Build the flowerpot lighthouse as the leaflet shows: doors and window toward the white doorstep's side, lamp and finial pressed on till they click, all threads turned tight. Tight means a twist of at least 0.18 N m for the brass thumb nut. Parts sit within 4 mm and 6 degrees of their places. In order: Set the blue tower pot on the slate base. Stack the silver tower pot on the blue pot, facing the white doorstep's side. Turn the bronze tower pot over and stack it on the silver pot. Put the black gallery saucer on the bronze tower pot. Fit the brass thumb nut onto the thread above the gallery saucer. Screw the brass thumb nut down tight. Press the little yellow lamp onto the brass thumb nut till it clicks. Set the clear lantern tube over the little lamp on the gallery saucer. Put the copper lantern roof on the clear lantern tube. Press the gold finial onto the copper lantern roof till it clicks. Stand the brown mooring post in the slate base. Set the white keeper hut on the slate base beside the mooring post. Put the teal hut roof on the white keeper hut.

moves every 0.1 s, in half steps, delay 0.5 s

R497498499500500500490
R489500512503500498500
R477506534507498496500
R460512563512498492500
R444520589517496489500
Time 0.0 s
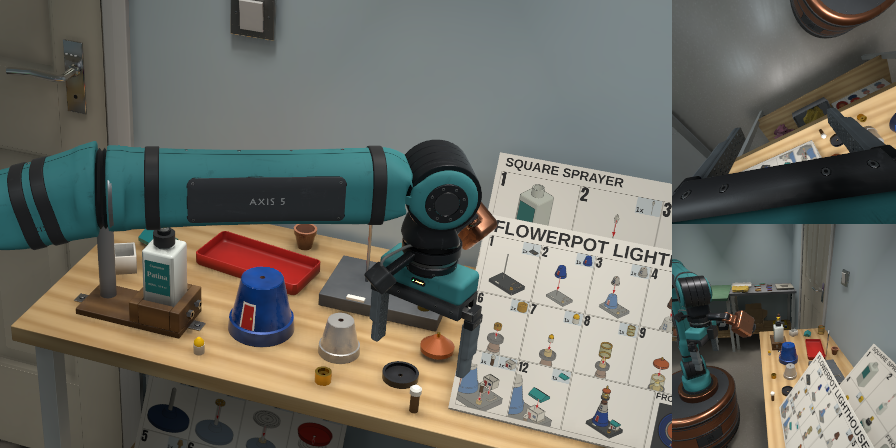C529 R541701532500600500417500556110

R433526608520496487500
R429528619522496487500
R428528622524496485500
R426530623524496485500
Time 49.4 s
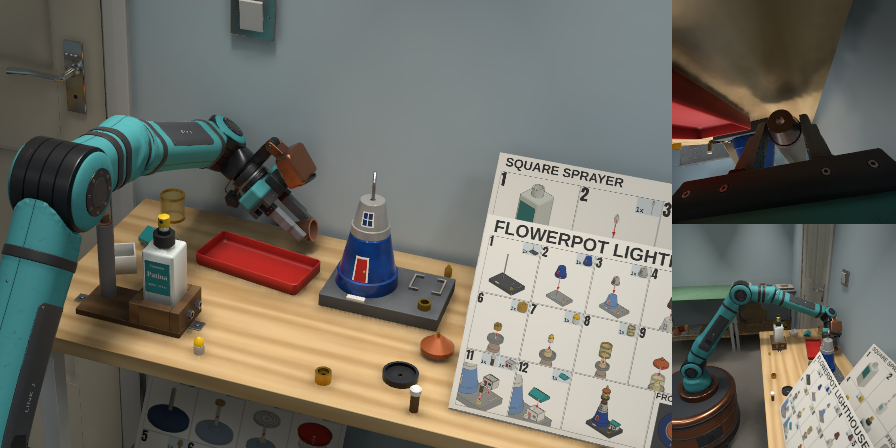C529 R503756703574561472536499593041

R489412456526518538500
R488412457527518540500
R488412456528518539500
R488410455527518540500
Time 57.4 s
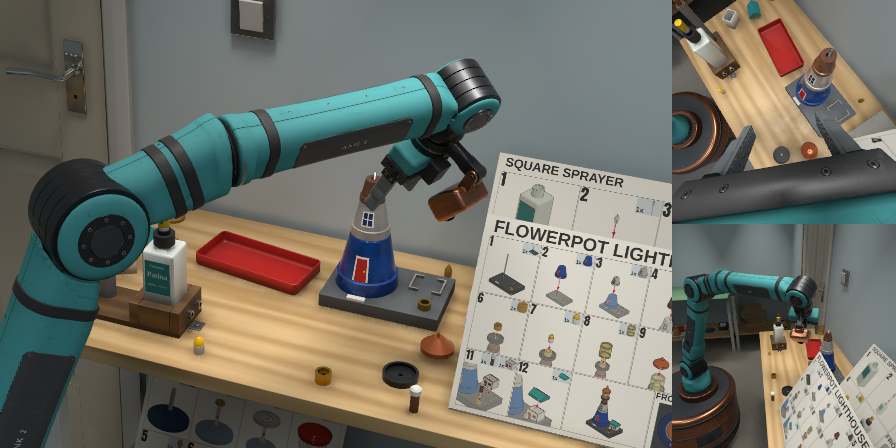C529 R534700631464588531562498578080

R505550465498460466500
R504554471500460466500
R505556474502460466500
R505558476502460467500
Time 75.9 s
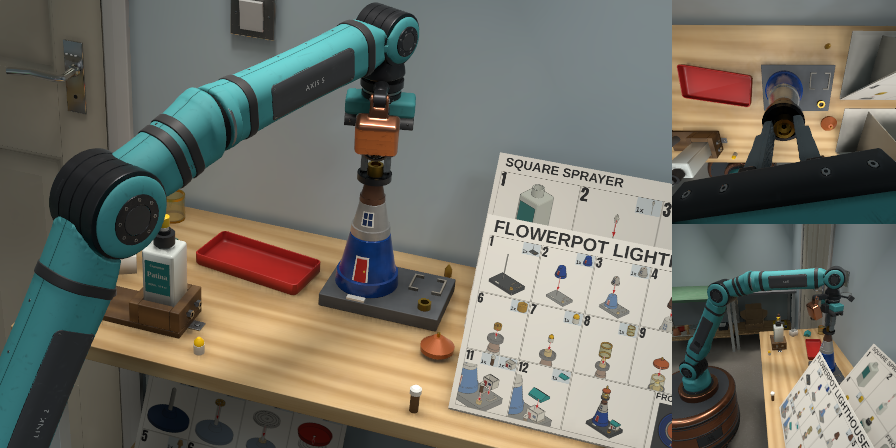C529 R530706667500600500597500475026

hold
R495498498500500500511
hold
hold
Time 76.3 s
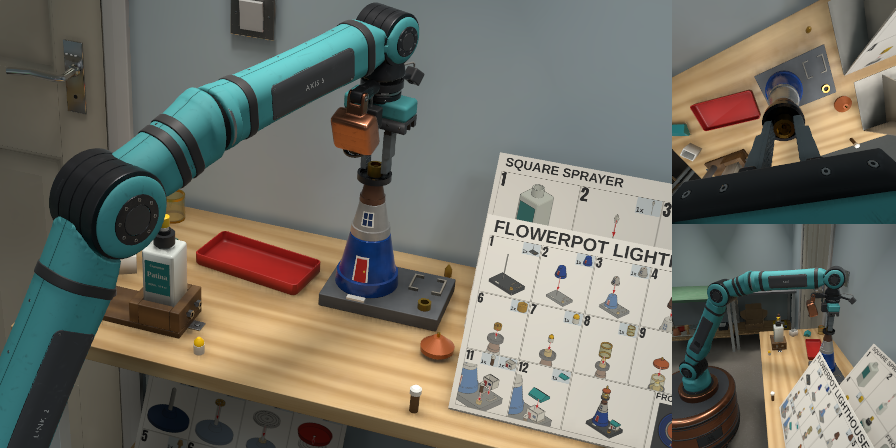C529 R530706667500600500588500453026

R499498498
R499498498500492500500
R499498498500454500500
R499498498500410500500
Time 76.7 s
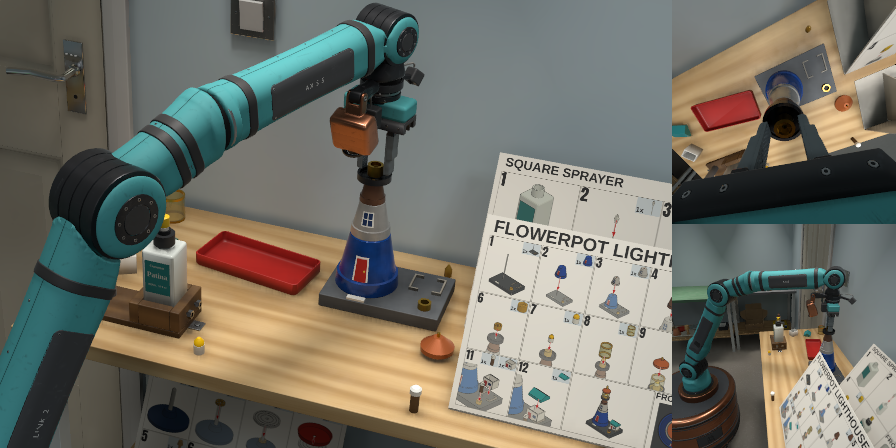C529 R530706667500600500588500453037

R497498499500374500500
R498496499500358500500
R498496498500352500500
R498496498500350500500
R498498499500350500500
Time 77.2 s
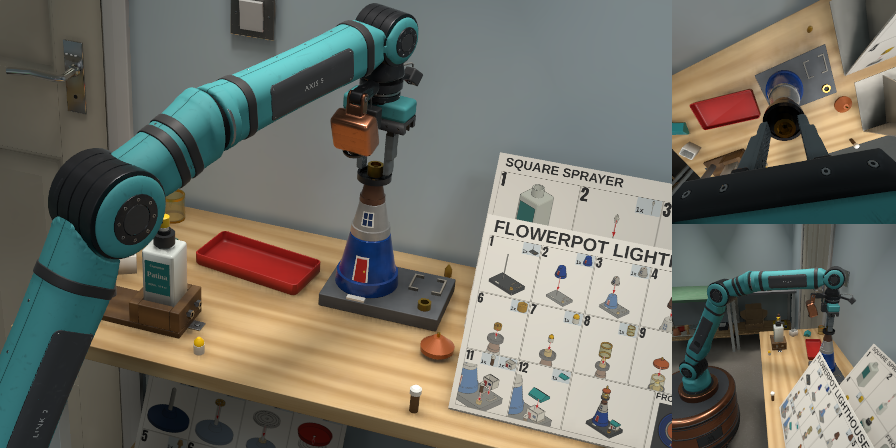C529 R530706667500600500593500464037

R498498499501350498500
R496498499501350498500
R496496498502350499500
R497496499500350500500
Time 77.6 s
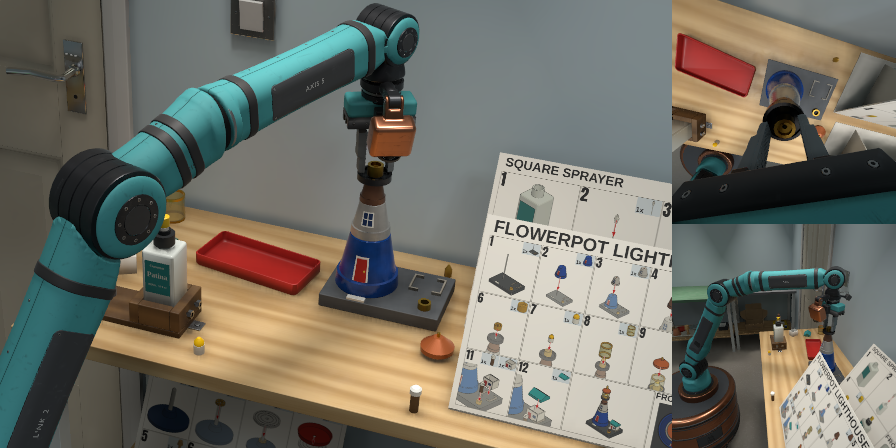C529 R530706667500600500592500538037

R498496499500348500500
R498498498500348500500
R498498498500350500500
R498496499500350500500
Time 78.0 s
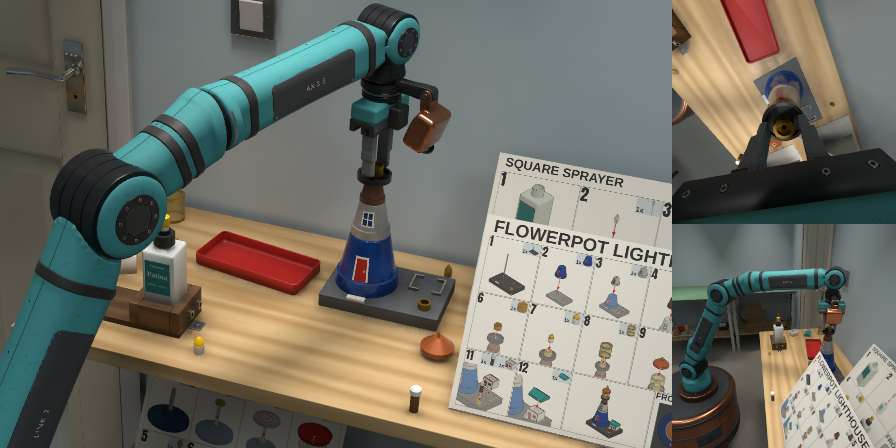C529 R530706667500600500535500594037

R498496499500350500500
R499496499500350500500
R499498498501350502500
R497498499501350502500
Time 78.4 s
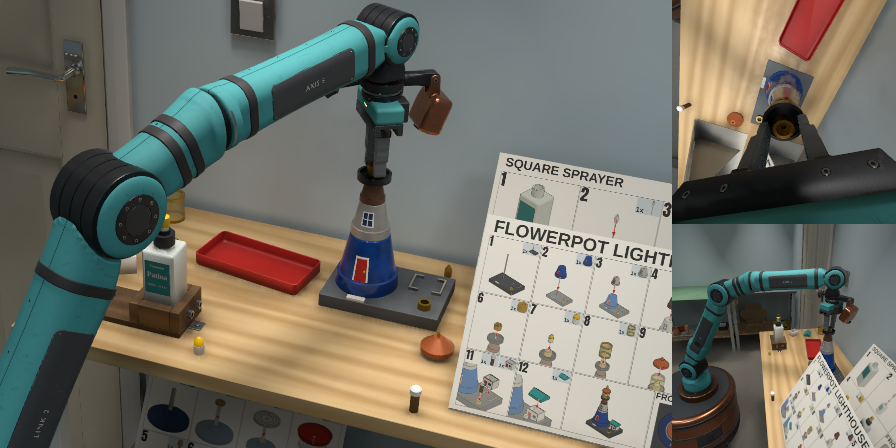C529 R530706667500600500463500593037

R498498498500350500500
R498498498500350500500
R498496500500348500500
R498496499500348500500
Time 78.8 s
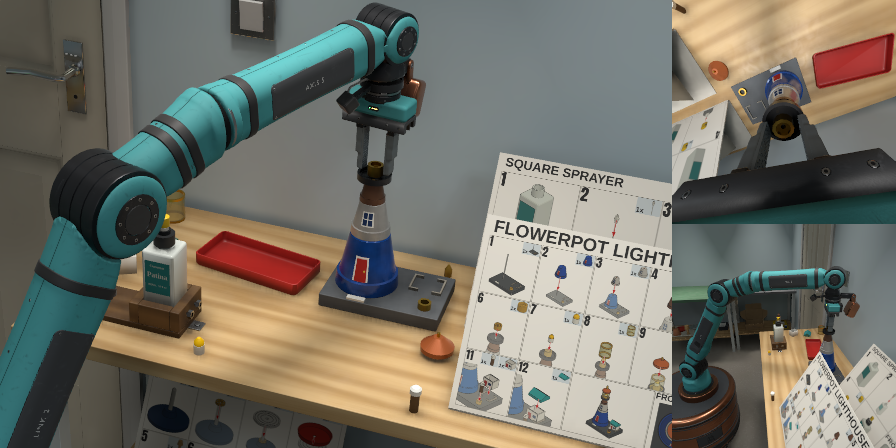C529 R530706667500600499404500526037

R498496499500350500500
R497496500500350500500
R497498499500350500500
R498498499500350500500
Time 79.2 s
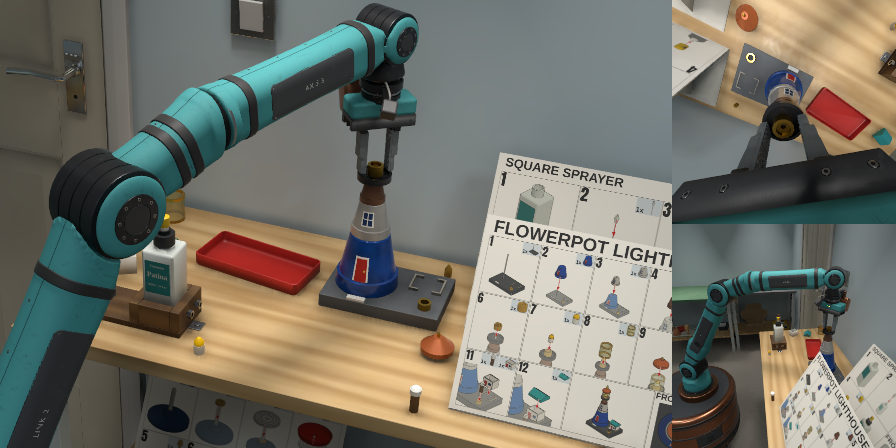C529 R530706667500600500415500447037

R498498498500356500500
R498496498500396500500
R498496499500440500500
hold
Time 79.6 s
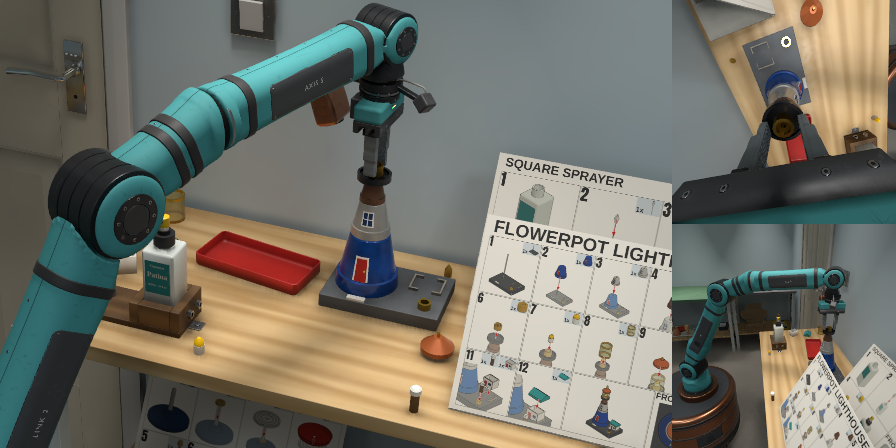C529 R530706667501600500482500402037

R498498499498492499463
hold
hold
R497498501500500500500
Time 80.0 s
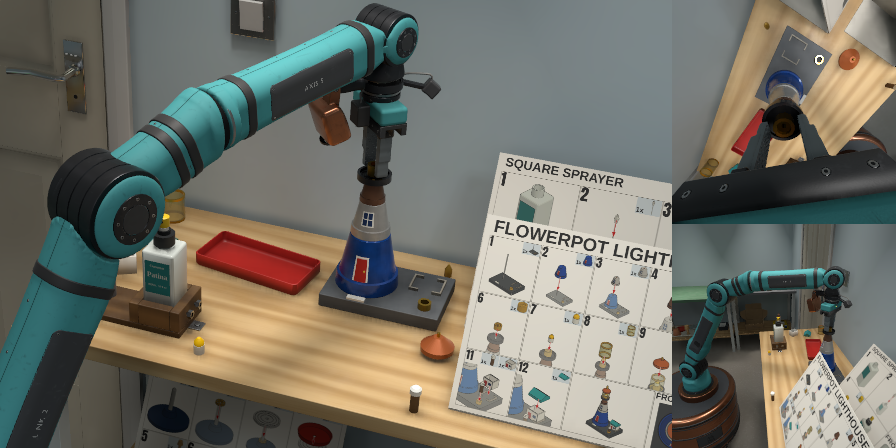C529 R530706667500600501550500414037

R497498501500508500500
R497498501500546500500
R498498499500590500500
R498498499500626500500
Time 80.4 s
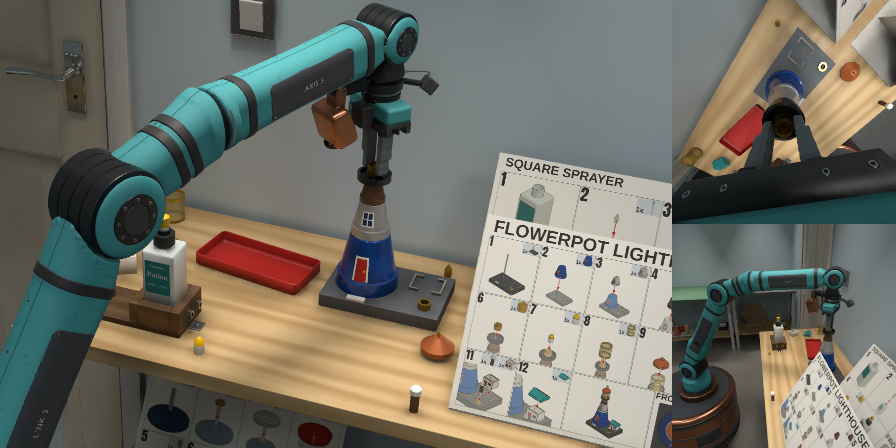C529 R530706667500600500556500417027

R498498499500642500500
R498498500500648500500
R498498498500650500500
R498498498500650500500
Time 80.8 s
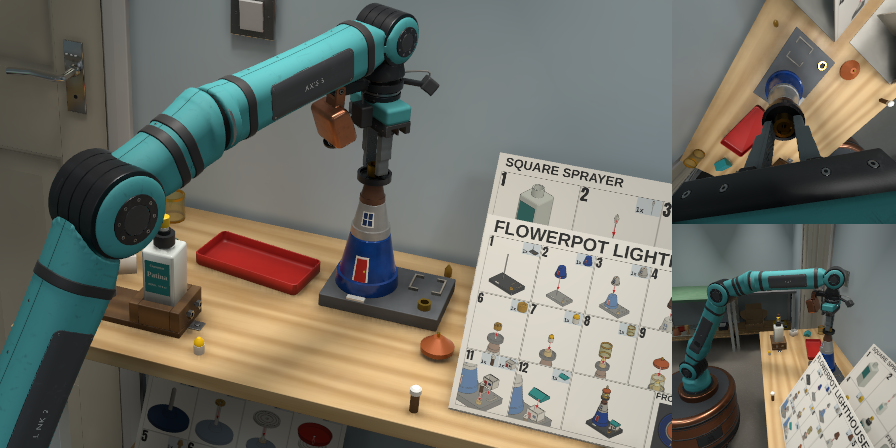C529 R530706667500600500551500414026

R497498499500650500500
R496498498500650500500
R497498497500650500500
R497498498500650500500
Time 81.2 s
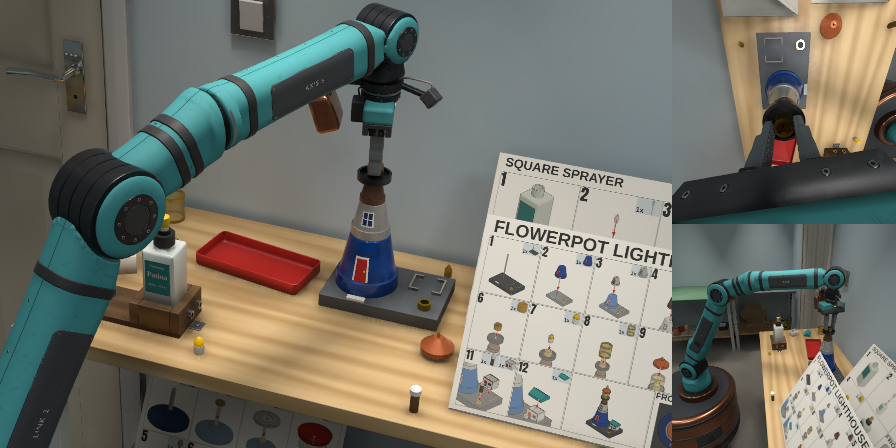C529 R530706667500600500471500404026

R497498497500650500500
R496498497500650500500
R496498498500650500500
R495498497500652500500
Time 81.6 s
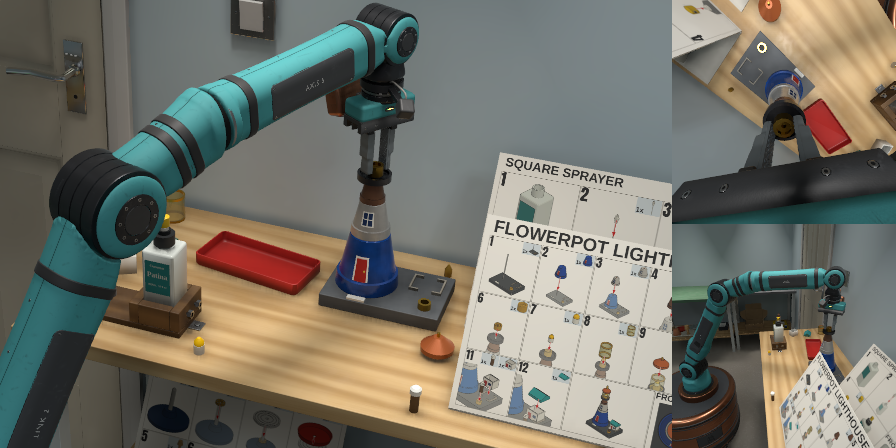C529 R530706667500600500415500447026

R496498497500652500500
R496498498500652500500
R494498498500650500500
R495498497500650500500
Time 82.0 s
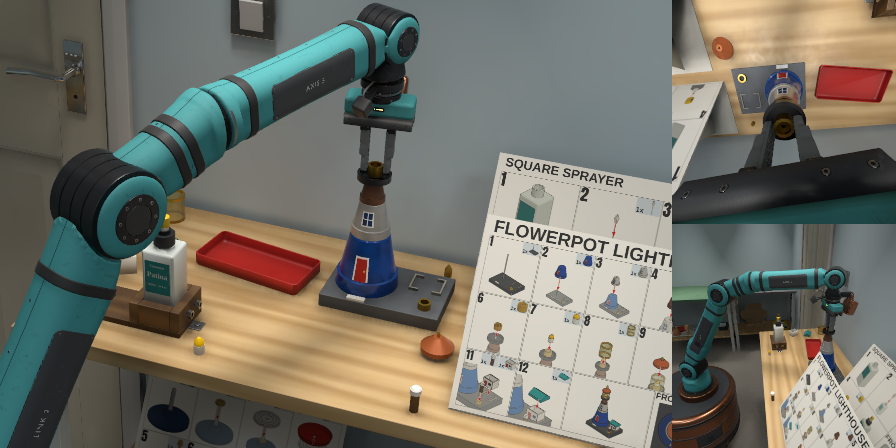C529 R530706667500600500407500536026

R494498498500650500500
R494498498500650500500
R496498499500650500500
R496498500500650500500
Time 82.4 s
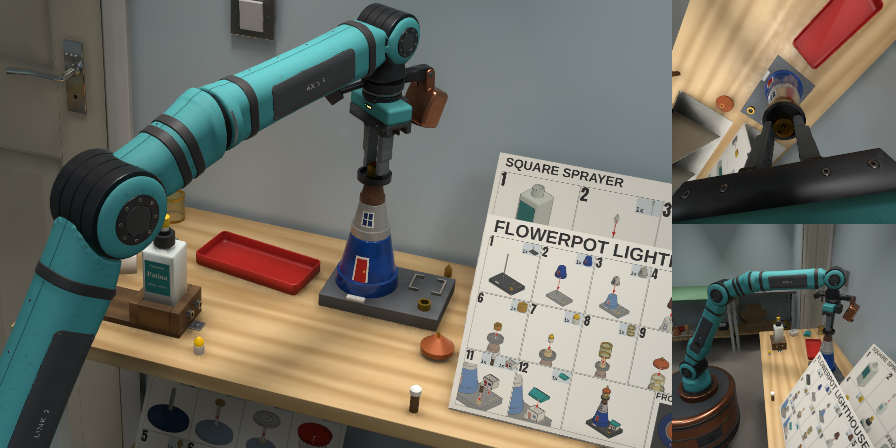C529 R530706667500600500455500589026

R494498499500650500500
R494498500500650500500
R496498499500652500500
R496498500500652500500
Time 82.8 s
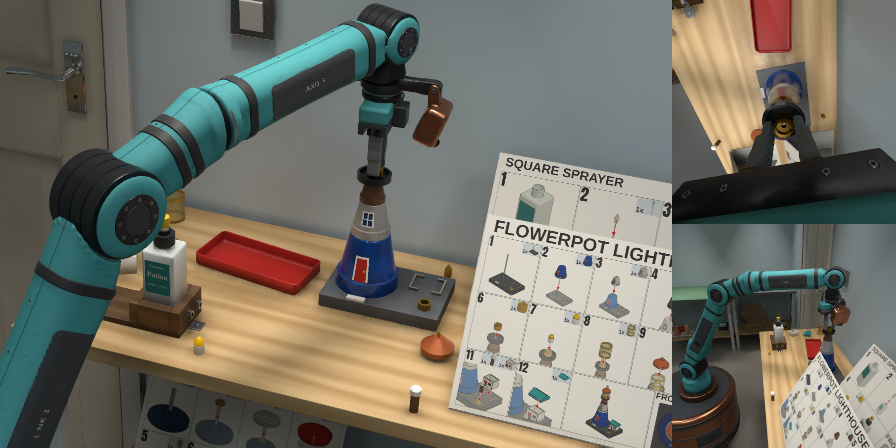C529 R530706667500600500544500590026

R496498499500644500500
R496498500500604500500
R496498501500560500500
hold
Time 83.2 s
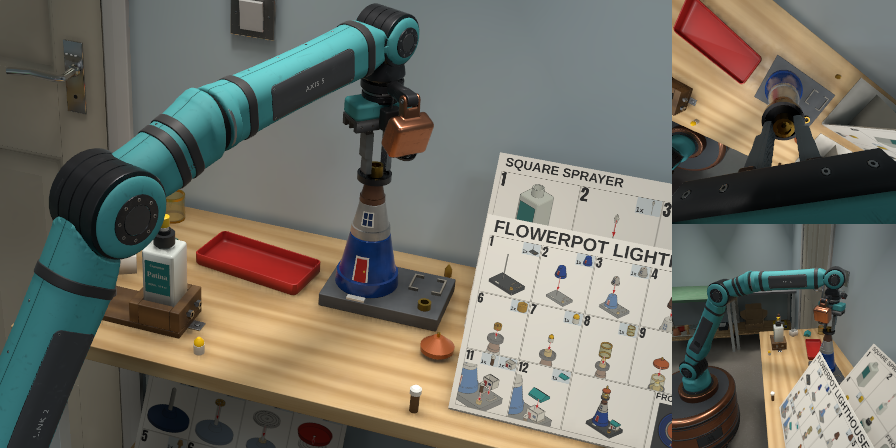C529 R530706667500600500596500528026

hold
hold
hold
R497498499500500500511
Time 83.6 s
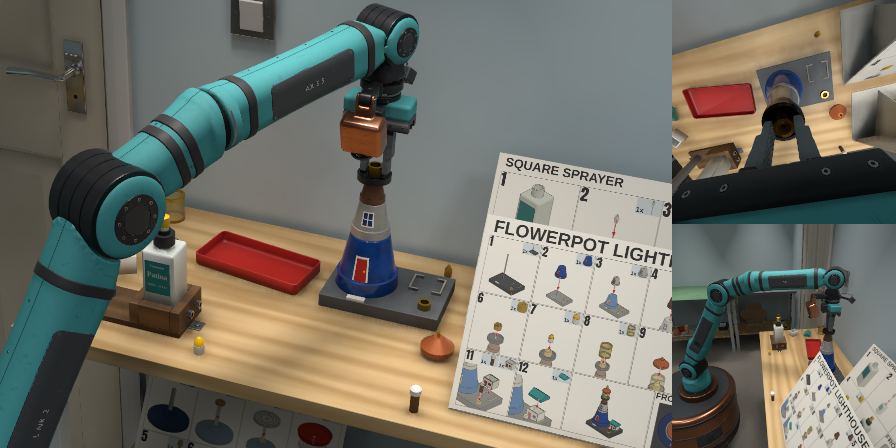C529 R530706667500600500591500459026

hold
hold
R497496499
R497496499502490499500
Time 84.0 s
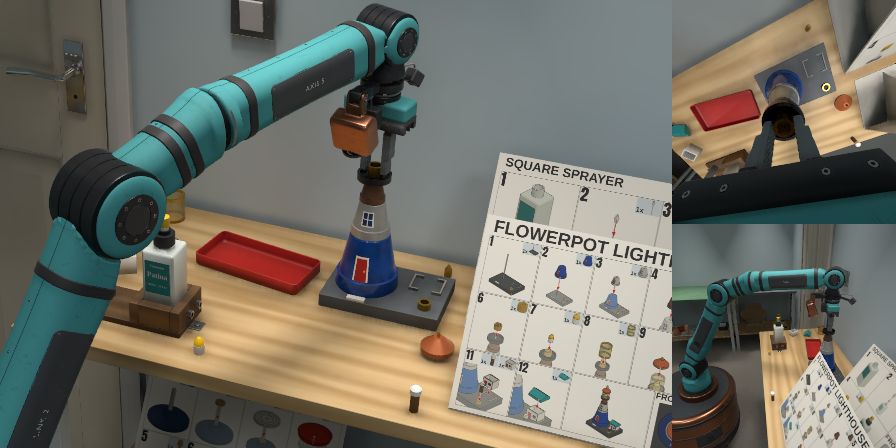C529 R530706667500600500588500453026

R497496499502452499500
R497496499500408500500
R497496499500376500500
R498498499500358500500
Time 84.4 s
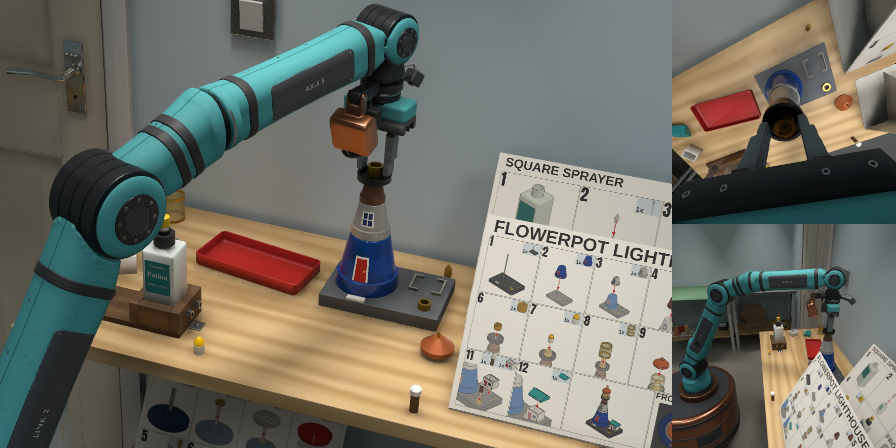C529 R530706667500600500588500452037

R498498498500352500500
R498496498500350500500
R498496499500350500500
R498496499500350500500
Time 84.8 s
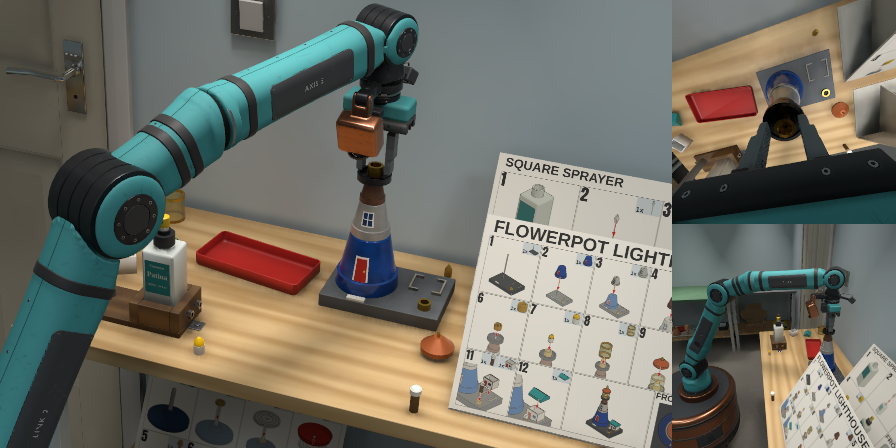C529 R530706667500600500598500480037

R498498499501350498500
R496498498502350499500
R496498497502350499500
R498496499500350500500
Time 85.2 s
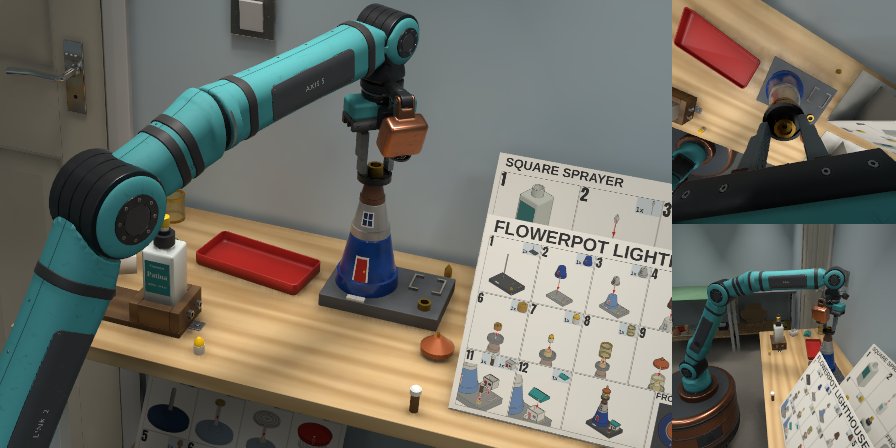C529 R530706667500600500582500557037

R498496498500350500500
R498496500500350500500
R498498499500348500500
R498496499500348500500
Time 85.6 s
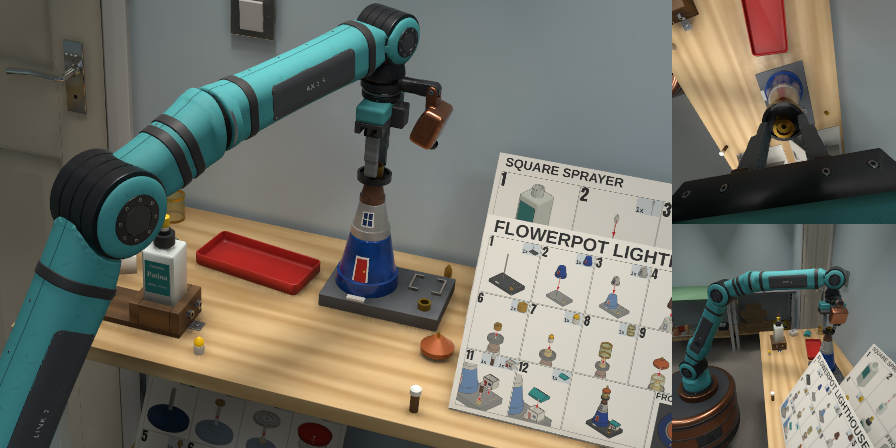C529 R530706667500600500514500599037

R499498499500350500500
R499496498501350502500
R497496499501350502500
R498496498500350500500
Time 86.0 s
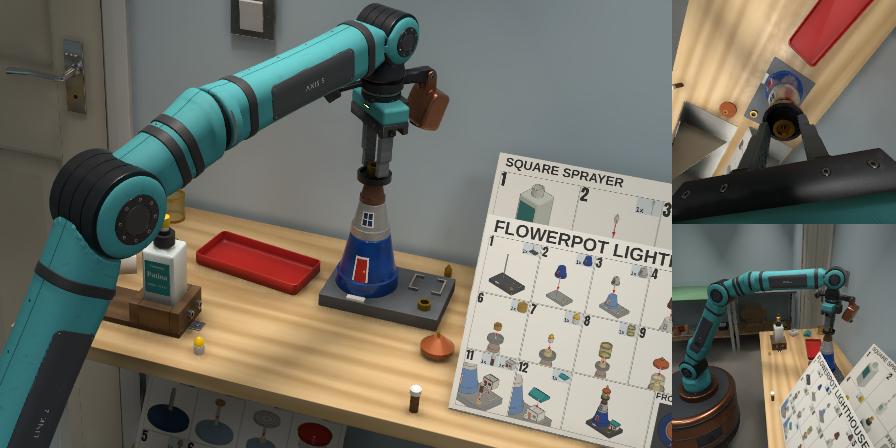C529 R530706667500600500437500578037

R498498498500350500500
R498498500500350500500
R498498499500350500500
R498498499500350500500
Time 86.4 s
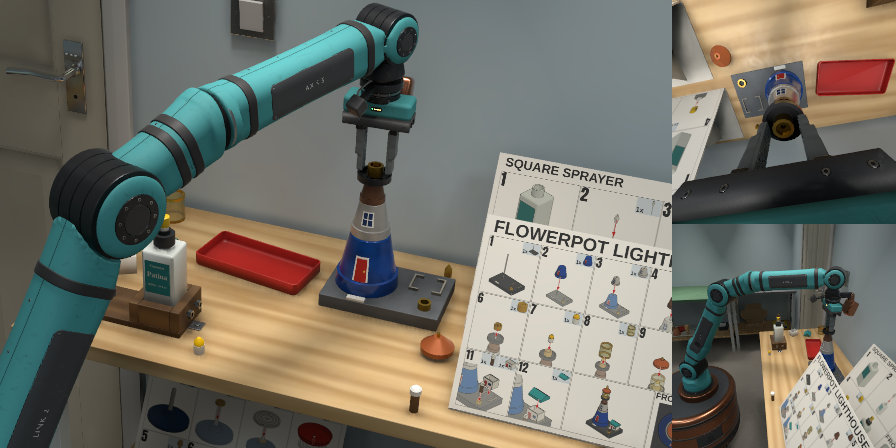C529 R530706667500600500400500506037

R497496500500348500500
R497496499500348500500
R498496499500350500500
R498498498500358500500
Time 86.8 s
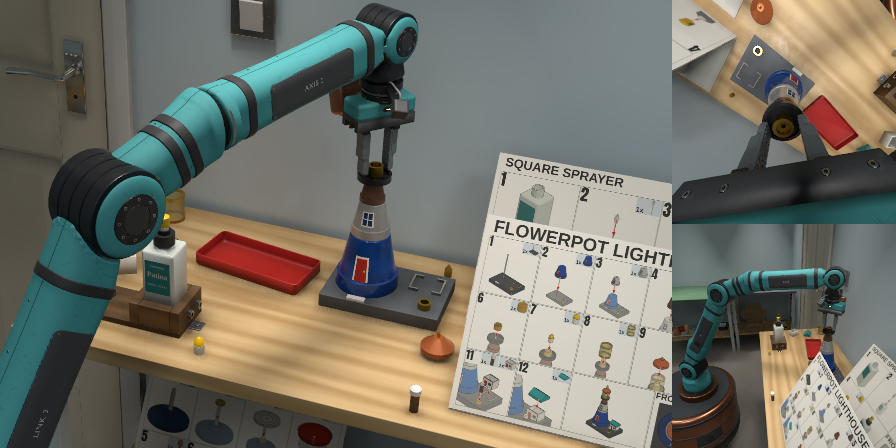C529 R530706667500600500428500431037

R498498498500396500500
R498498499500440500500
hold
R498496499498492499463
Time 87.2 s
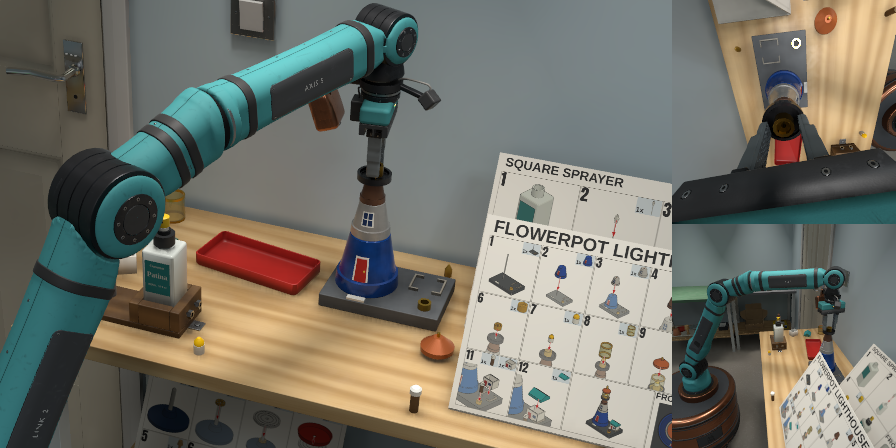C529 R530706667500600500503500400037

hold
hold
R497496501500500500500
R497496501500508500500
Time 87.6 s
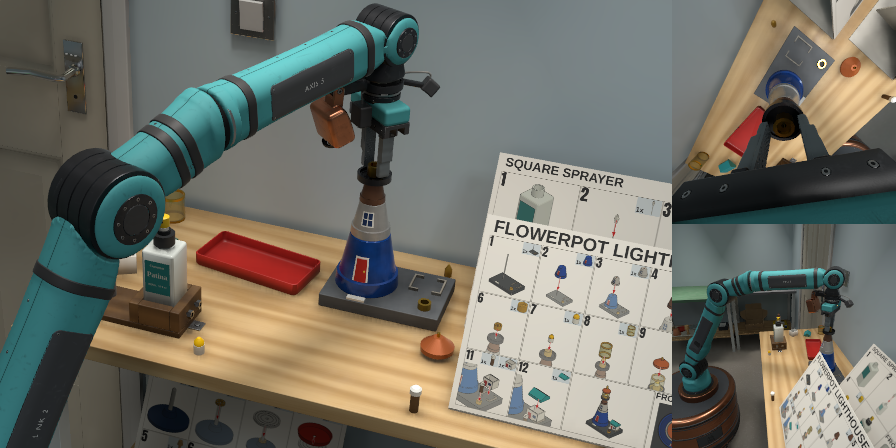C529 R530706667500600501554500416037

R498496499500546500500
R498496499500590500500
R498496499500626500500
R498496499500642500500
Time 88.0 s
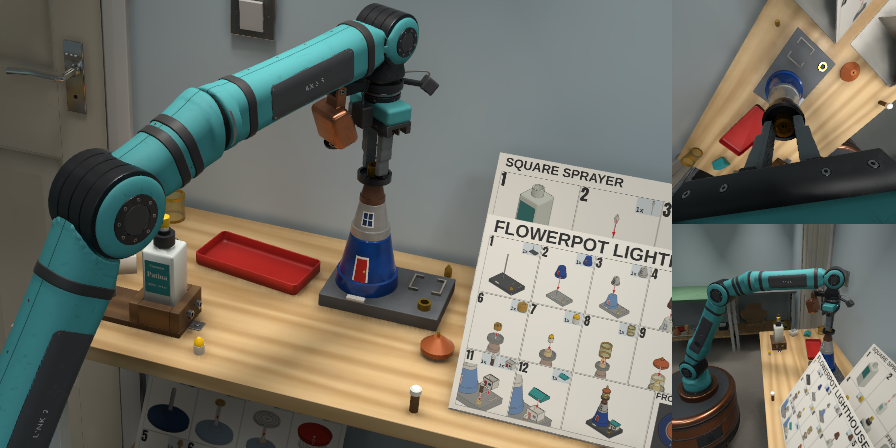C529 R530706667500600500556500417026

R498496500500648500500
R498496498500650500500
R498496498500650500500
R497496499500650500500
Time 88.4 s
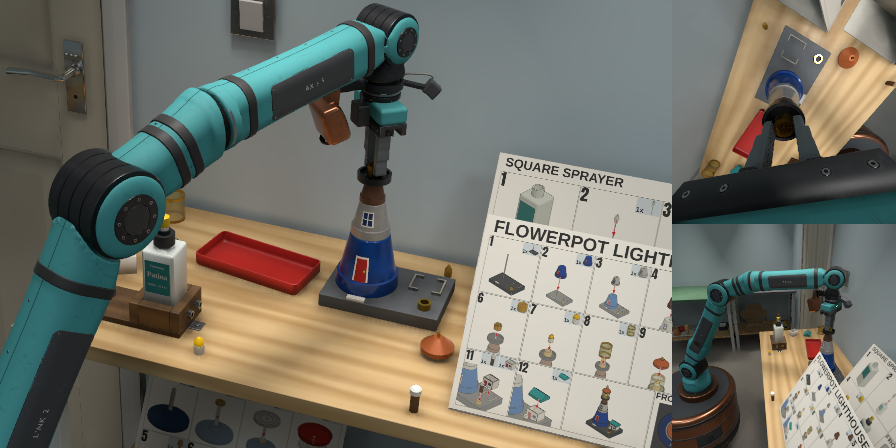C529 R530706667500600500521500402026

R496496498500650500500
R497496497500650500500
R497496498500650500500
R496496499500650500500
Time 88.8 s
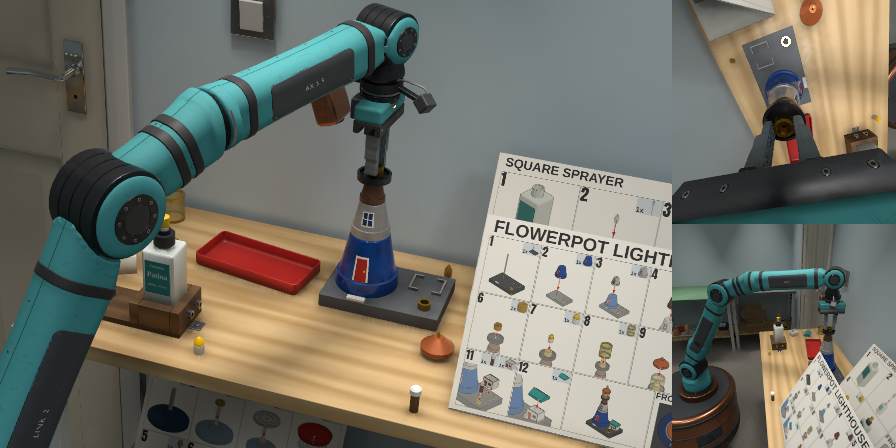C529 R530706667500600500452500412026

R496496497500650500500
R496496498500650500500
R495496497500652500500
R496496497500652500500
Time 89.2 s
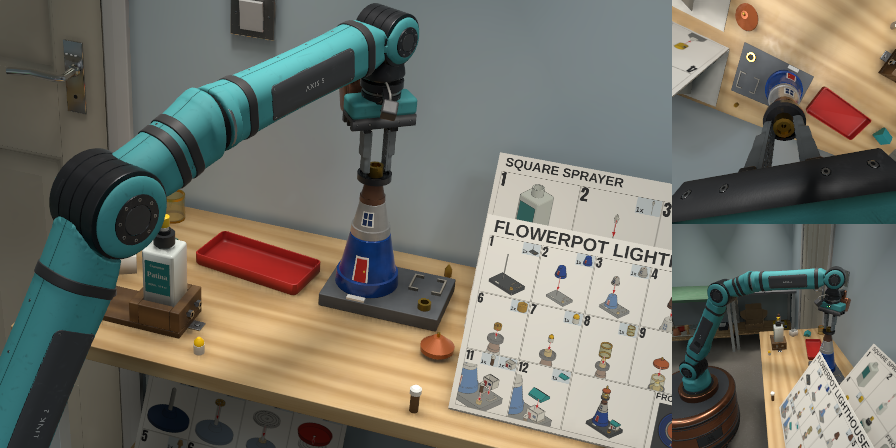C529 R530706667500600500401500486026

R496496498500652500500
R496496499500650500500
R495496497500650500500
R494496498500650500500
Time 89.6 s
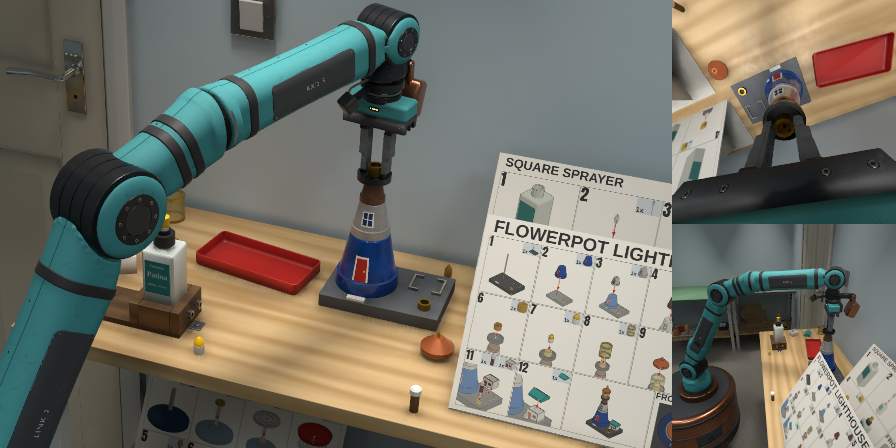C529 R530706667500600500416500555026

R496496500500650500500
R496496499500650500500
R496496500500650500500
R494496499500650500500
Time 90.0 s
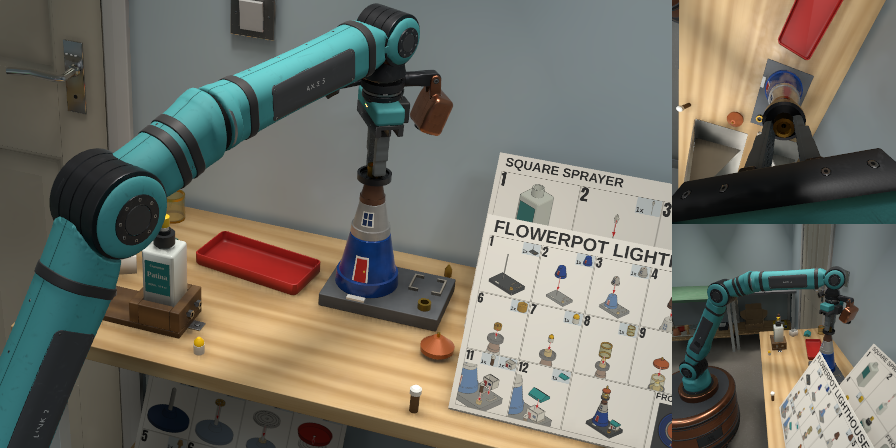C529 R530706667500600500494500600026

R494496500500650500500
R496496499500652500500
R496496500500652500500
R496496499500644500500
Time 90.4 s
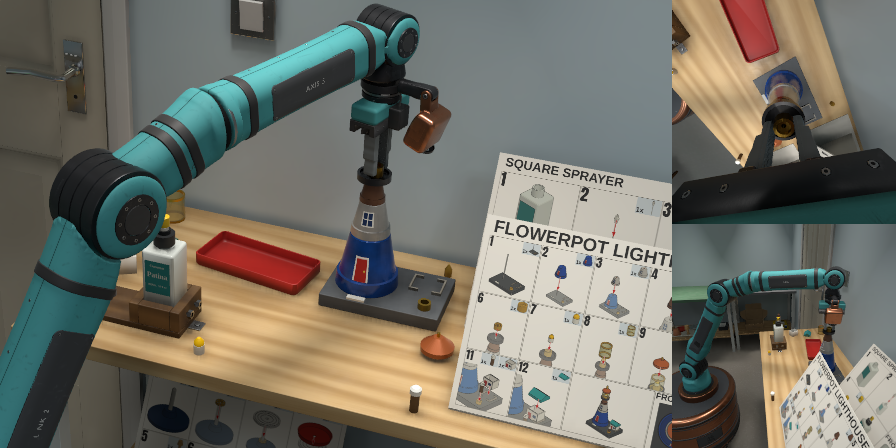C529 R530706667500600500569500572026

R496496500500604500500
R496496501500560500500
hold
hold
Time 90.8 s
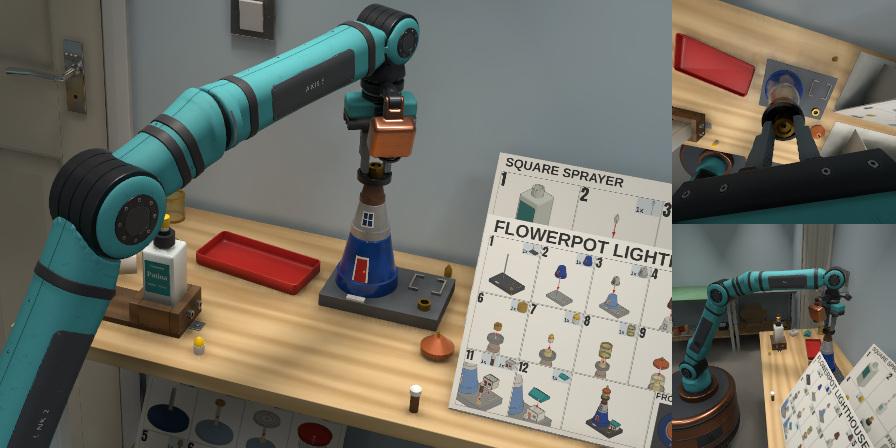C529 R530706667500600500600500497026

hold
hold
R497496499500498500511
hold
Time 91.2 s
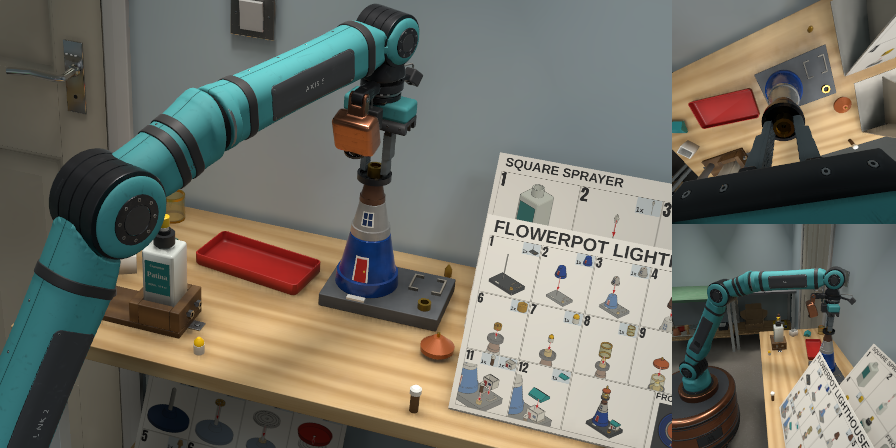C529 R530706667500600500589500454026

hold
R497498499
R497498499500492500500
R497498499500454500500
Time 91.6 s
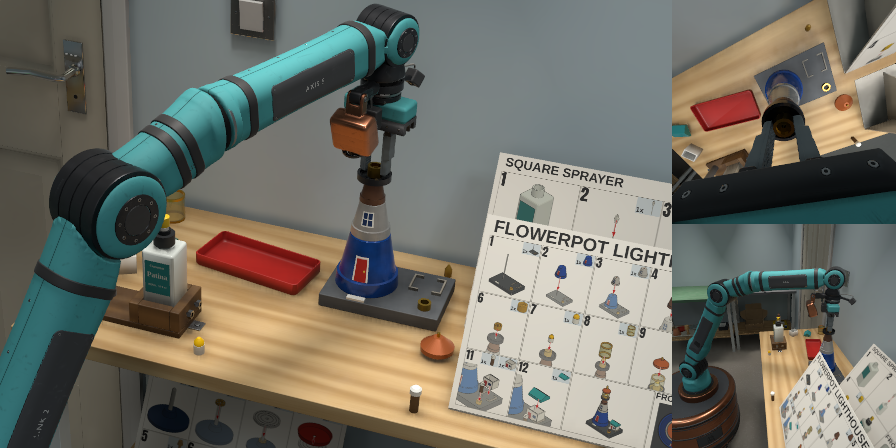C529 R530706667500600500588500453034

R497498499500410500500
R497498499502376499500
R498496499502358499500
R498496498500352500500
R498496498500350500500
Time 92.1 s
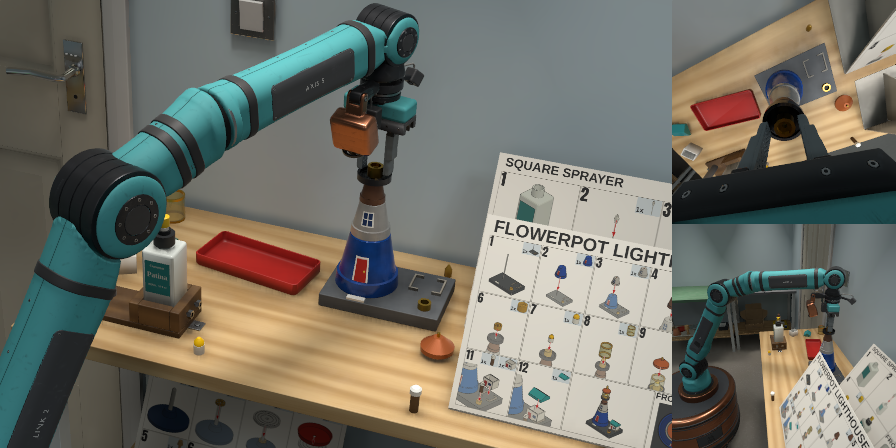C529 R530706667500600500589500455037

R498498499500350500500
R498498499501350498500
R498496499501350498500
R496496498502350499500
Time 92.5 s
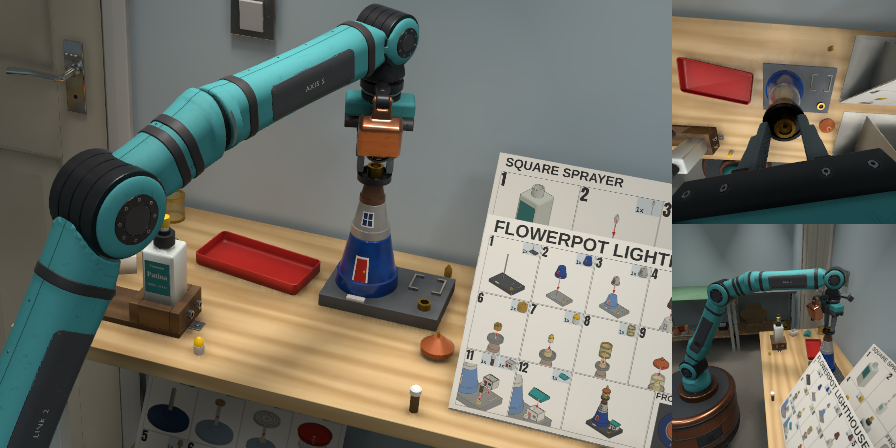C529 R530706667500600500600500509037

R497496499500350500500
R498498499500350500500
R498498498500350500500
R498498498500350500500
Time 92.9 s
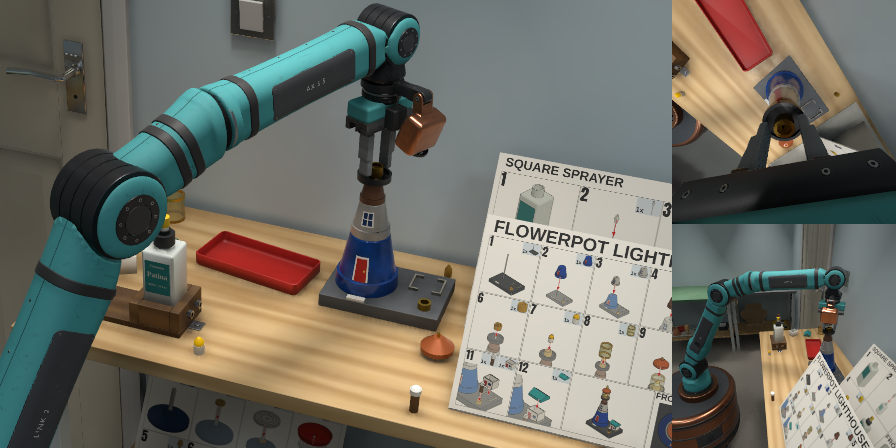C529 R530706667499600500561500579037

R498496499500350500500
R498496499502348501500
R499496499501348501500
R499498498500350500500
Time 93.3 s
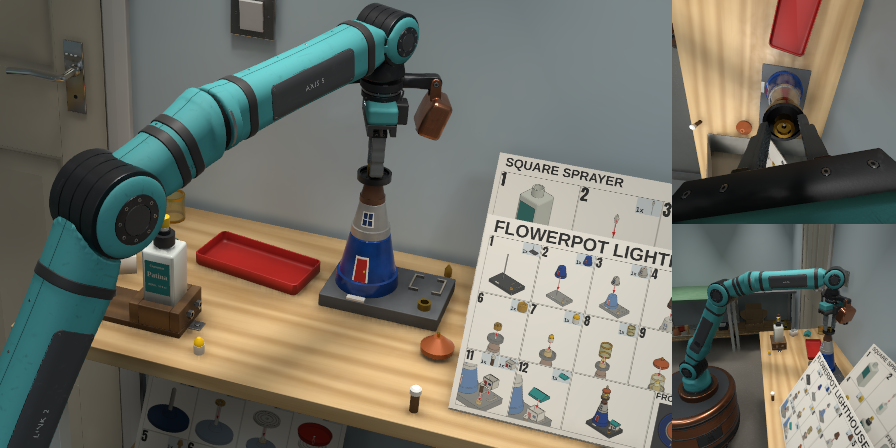C529 R530706667500600500484500599037

R497496499500350500500
R498498498500350500500
R498496498500350500500
R498498500500350500500
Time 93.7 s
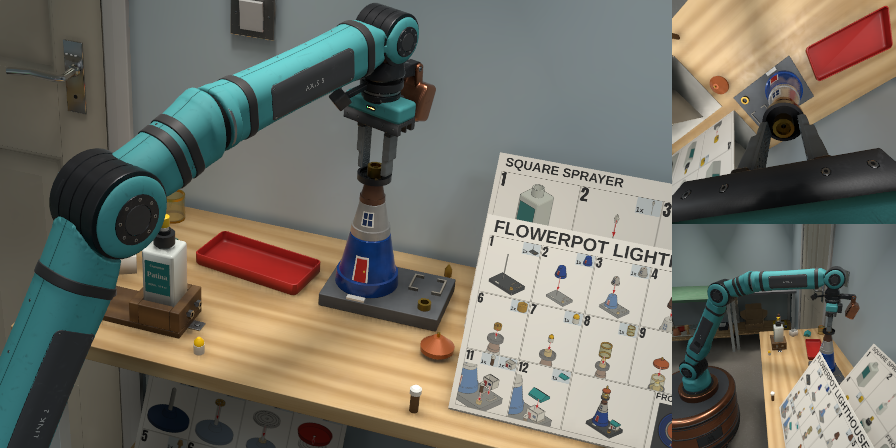C529 R530706667500600499416500555037

R498496499500350500500
R497498500500350500500
R497496500500350500500
R497496499500348500500
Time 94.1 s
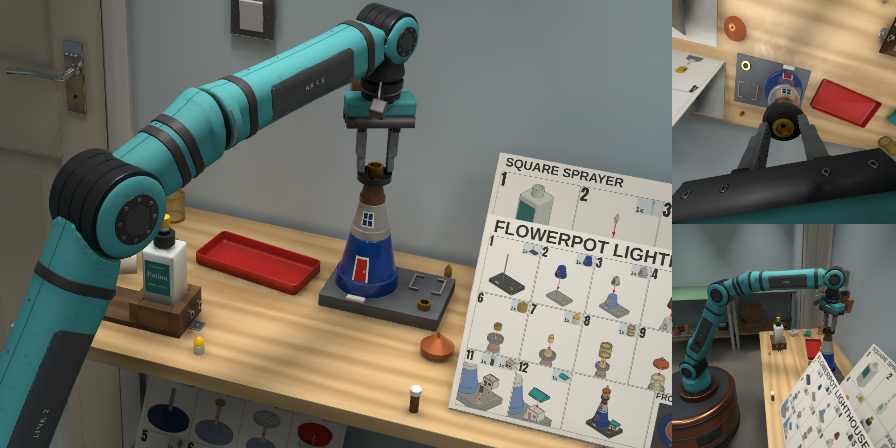C529 R530706667500600500403500475037

R498496499500348500500
R498498498500356500500
R498498498498396500500
R498498499498440499500
